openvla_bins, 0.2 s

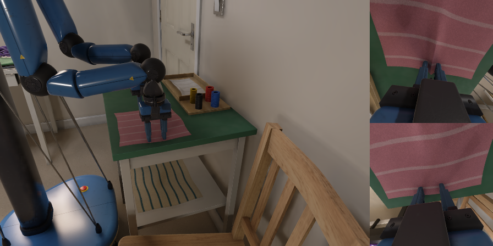R -96 44 827, -1 88 47, 95 -14 29, 40. L -165 -58 1010, -1 88 48, -95 14 -29, 21. Base. Camera 1251, 1 -88 -48

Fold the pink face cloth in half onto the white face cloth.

128 128 128 128 128 128 82 129 128 129 128 129 128 29 128 128 128
